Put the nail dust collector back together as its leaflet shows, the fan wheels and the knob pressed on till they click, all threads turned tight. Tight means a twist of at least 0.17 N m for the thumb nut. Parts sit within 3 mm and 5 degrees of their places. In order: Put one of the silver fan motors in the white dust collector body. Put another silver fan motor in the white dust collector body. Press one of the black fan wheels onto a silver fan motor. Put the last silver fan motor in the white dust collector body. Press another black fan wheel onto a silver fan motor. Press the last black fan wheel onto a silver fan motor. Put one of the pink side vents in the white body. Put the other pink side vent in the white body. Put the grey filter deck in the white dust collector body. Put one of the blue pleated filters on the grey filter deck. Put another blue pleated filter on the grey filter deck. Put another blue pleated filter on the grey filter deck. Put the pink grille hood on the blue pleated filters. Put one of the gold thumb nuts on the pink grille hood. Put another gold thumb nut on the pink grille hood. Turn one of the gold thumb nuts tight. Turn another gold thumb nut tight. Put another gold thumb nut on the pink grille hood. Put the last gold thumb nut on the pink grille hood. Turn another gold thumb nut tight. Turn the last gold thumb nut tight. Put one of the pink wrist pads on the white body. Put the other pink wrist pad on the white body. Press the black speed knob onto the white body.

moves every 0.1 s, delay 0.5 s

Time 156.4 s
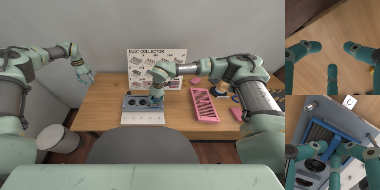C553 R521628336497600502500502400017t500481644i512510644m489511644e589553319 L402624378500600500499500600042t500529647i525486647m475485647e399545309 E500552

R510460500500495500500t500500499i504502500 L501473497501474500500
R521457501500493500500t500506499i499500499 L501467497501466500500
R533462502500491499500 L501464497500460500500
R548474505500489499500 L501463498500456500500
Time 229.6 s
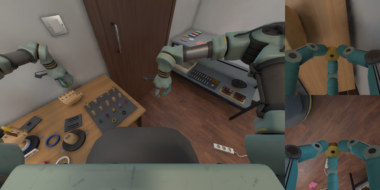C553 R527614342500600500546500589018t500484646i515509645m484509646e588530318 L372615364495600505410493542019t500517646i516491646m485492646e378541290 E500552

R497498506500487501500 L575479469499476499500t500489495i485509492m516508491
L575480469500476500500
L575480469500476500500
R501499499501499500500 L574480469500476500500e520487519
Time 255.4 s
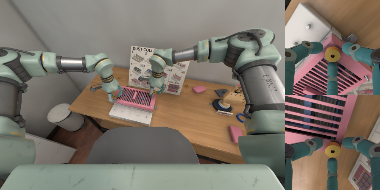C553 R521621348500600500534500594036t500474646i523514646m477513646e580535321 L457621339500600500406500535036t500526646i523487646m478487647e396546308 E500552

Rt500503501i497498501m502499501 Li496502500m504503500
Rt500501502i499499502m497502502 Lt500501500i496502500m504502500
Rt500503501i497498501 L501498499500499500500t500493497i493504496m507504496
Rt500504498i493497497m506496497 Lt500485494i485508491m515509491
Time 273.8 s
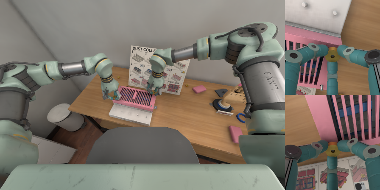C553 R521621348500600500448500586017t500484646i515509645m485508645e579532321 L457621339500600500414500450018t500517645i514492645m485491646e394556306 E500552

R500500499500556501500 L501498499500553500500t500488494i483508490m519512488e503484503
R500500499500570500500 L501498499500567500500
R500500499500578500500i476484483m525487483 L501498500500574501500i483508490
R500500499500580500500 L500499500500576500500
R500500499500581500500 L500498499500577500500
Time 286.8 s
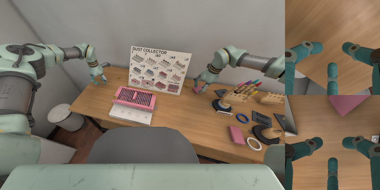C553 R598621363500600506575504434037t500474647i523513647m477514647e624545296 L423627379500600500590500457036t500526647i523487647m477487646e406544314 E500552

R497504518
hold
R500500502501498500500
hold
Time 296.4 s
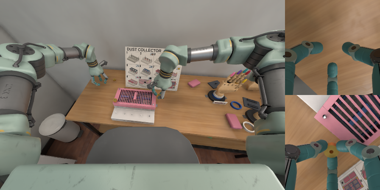C553 R526612337492600497490502599018t500482646i513508645m484509646e594535316 L423627379500600500600500494036t500526647i523487647m477487646e406544314 E500552

B501546448
B500536460
B500524473
B500511487
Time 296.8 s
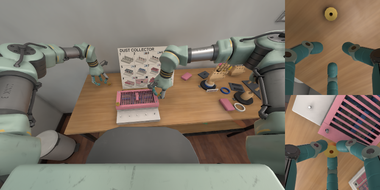C553 R526612337492600497490502599018t500482646i513508645m484509646e595535316 L424627379500600500600500494036t500526647i523487647m477487646e408544314 E500552

hold
hold
hold
hold
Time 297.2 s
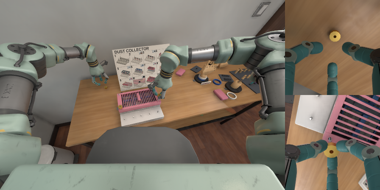C553 R527612337492600497490503599018t500482646i513508645m484509646e597535315 L424628379500600500600500494036t500526647i523487647m477487646e409543314 E500552

hold
hold
hold
hold
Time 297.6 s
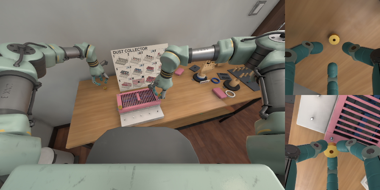C553 R526613337492600497490503599018t500482646i513508645m484509646e594535315 L423627379500600500600500493036t500526647i523487647m477487646e406543314 E500552

hold
L502504498
L503511497
L504521497
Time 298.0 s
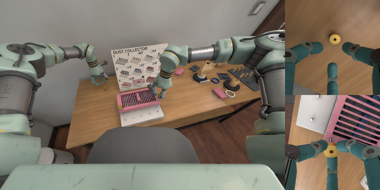C553 R526612337492600497490503599018t500482646i513508645m484509646e595535316 L423627379500600500600500494036t500526647i523487647m477487646e407544314 E500552

L504528497
L504531497
L503530497
L502524498
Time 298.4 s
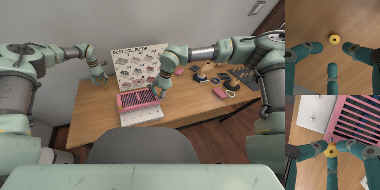C553 R526612337492600497490502599018t500482646i513508645m484509646e595535316 L423628379500600500600500494036t500526647i523487647m477487646e407544314 E500552

L501518498t500496500i496502500m503502500
L501511498t500495500m509505500
L501506498t500495500i495503500
Lt500495500i495503500m504503500
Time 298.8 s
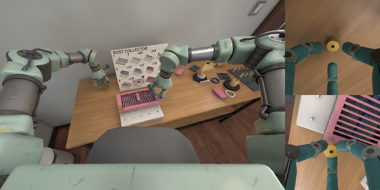C553 R526612337492600497490503599018t500482646i513508645m484509646e595535316 L424637378500600500600500494036t500526647i523487647m477487646e408550315 E500552

Lt500495500i495503500m503502500
Lt500499499i498501499m502501499
Lt500495497i493504496m509505496
Lt500490495i487508492m515508492
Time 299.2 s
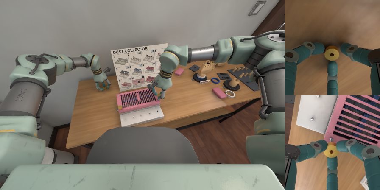C553 R526612337492600497490503599018t500482646i513508645m484509646e595535316 L425642378500600500600500494026t500522647i519489647m483490647e409553315 E500552

Lt500488494i484509491m516509490
Lt500491496i487506494m513507493
Lt500493497i490504496m510506495
Li490504495
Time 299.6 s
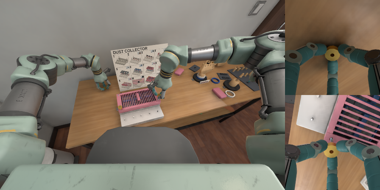C553 R526612337492600497490502599018t500482646i513508645m484509646e595535316 L425643378500600500600500494021t500519646i517490647m485492647e409554315 E500552

Rt499511495i487492493m515493493 L501498498
Li490505495m511506494
hold
hold
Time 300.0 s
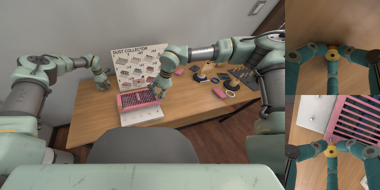C553 R526612337492600497490503599018t500482646i513508645m484509646e595535316 L425643378500600500600500494019t500518646i516491646m486492646e409554315 E500552

R501499499500497500500 L500491498500497500500
R501498498500494500500t499511495i486493493m515491492 L501485498500493500500
R501498498500490500500 L501477497500483500500
R501498498500487500500 L502473496501473500500
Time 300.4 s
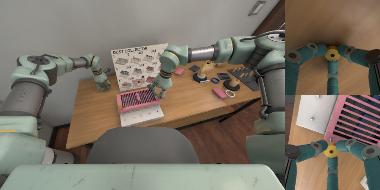C553 R526612337492600497490503599018t500483645i514507646m484510646e595535316 L425643378500600500600500494019t500518646i516491646m486492646e409554315 E500552

R501499498500487500500 L504470494500462500500
R501499498500489500500 L506468493500455500500
L509469491500451500500
L511470489500450500500
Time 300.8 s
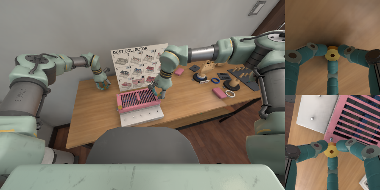C553 R526612337492600496485503599018t500483645i514508646m484509646e595535315 L425640378500600500600500499019t500518646i516491646m486492646e409552315 E500552

L513473487500449500500i489505495m512507493
L515476485500449500500t500491496i488506494m513508492
L516480483500448500500t500490495i486507493m515509491
L518483482500448500500t500489495
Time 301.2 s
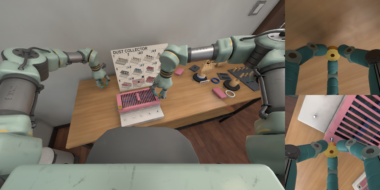C553 R526612336493600495474503596018t500483645i514508646m484509646e594534316 L426631377500600500592500539019t500518646i516491646m486492646e406545314 E500552

L518485481500448500500e500486498
L519487481500449500500
L519489481500449500500
L520491481500449500500
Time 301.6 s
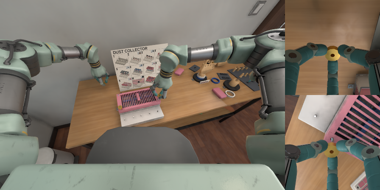C553 R526612336493600495473503596018t500483645i514508646m484509646e594534316 L430624373500600500560500580019t500518646i516491646m486492646e404539312 E500552

L520492481500448500500
L520492480500448500500
L519492480500448500500
L519492480500448499500
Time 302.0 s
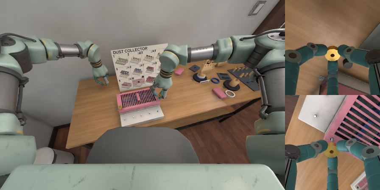C553 R526612336493600495473503596018t500483645i514508646m484509646e594534316 L436621368500600500512500599019t500518646i516491646m486492646e403535311 E500552

L520492480500448499500
L520492480500448499500
L521492480500448500500
L521491480500449500500e506494502
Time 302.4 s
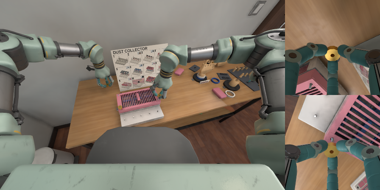C553 R526612336493600495473503596018t500483645i514508646m484509646e594534316 L441619363499600500461499592019t500518646i516491646m486492646e403532310 E500552

Rt499510495i486494493m516491491 L521491479500449500500
L522491479500449500500
L522491478500448500500
L523491478500449500500
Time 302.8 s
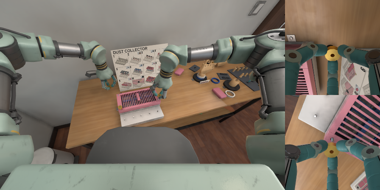C553 R526612336493600495473503596018t500483645i514508646m484509646e594534316 L447617357500600500420500559019t500518646i516491646m486492646e402531309 E500552

L522492478500453500500
L520492480500459499500
L516493483500467499500
L512495488500476499500
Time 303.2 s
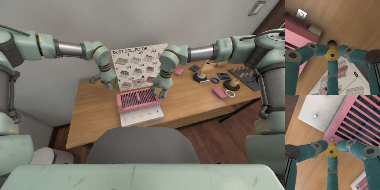C553 R526612336493600495473503596018t500483645i513508646m484509646e594534316 L454615352500600500401500512019t500518646i516491646m486492646e403529309 E500552

L508496492499485500500t500492496i488505494m513508492
L504498495t500494497i490503496m511507494
hold
L500499498500499500500t500493497m511506494
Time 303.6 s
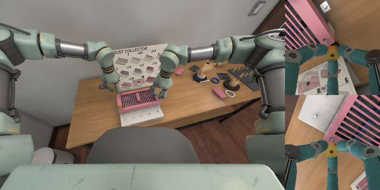C553 R526612336493600495473503596018t500483645i513508646m484509646e594534316 L460613346500600501406500467019t500518646i516491646m486492646e404528310 E500552

hold
hold
R499502499t499513494i483491490m519489489 L500504500t500491496i488505494m513507492
R497505499501500500500t499517491i477488485m524486484 L501509501t500487494i484508491m518510489
